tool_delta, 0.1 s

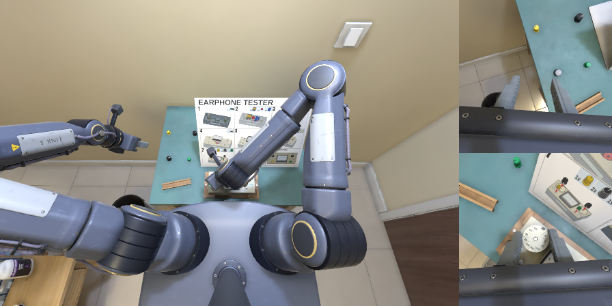R -52 714 265, -29 90 32, 74 0 67, 41. L -339 629 363, 16 91 39, 93 0 -37, 47. Base. Head 0 63. Camera 1563, 0 89 45, 100 0 0

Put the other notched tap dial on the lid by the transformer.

R498500503500500500490 L500500500 B500500500
